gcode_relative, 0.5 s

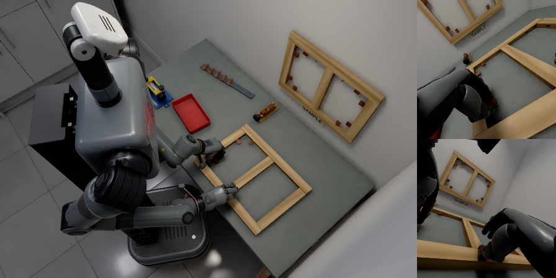R 346 -96 45, 61 29 -74, 77 -1 64, 25, tips 17 26 123, 25 67 124, 6 67 124, -13 40 67. L 317 61 28, 5 -7 -100, -87 -48 -1, 21, tips 17 -28 123, 25 -65 125, 6 -65 125, -13 -40 67. Base. Camera 251 -516 1226, 4 49 -87, 99 -16 -5

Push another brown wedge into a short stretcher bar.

T1 G91 G1 X0.0 Y0.0 Z0.0 A0.0 B0.0 C0.0 S36.7
T2 G91 G1 X0.3 Y1.9 Z32.3 A0.9 B-0.2 C-8.9 S54.7
T2 M100 (thumb) -0.1 17.1 0.0
T2 M100 (index) 1.4 -16.9 0.1
T2 M100 (middle) 0.0 -18.0 0.0
